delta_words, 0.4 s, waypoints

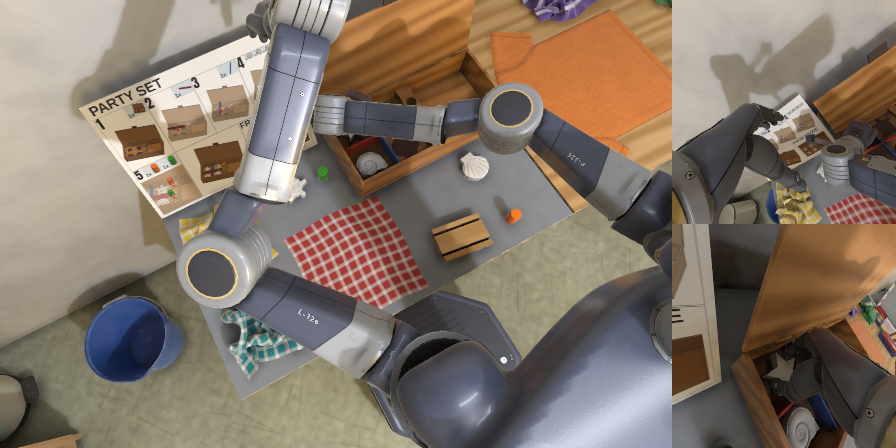R 18 869 542, 0 100 0, 43 0 90, 17, tips 15 25 124, 16 68 125, 6 45 63, -10 42 56, -22 42 50. L -69 528 448, 0 100 0, 47 0 -88, 96, tips 15 12 123, 21 -106 124, 4 -106 125, -13 -107 122, -28 -104 102. Base. Camera 946, -1 95 32, 100 1 0

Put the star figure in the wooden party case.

R down 21 near 1 close 15t501514497i502486496m500499501r500500500l500500500 L right 0 tipaway 0 B500500500
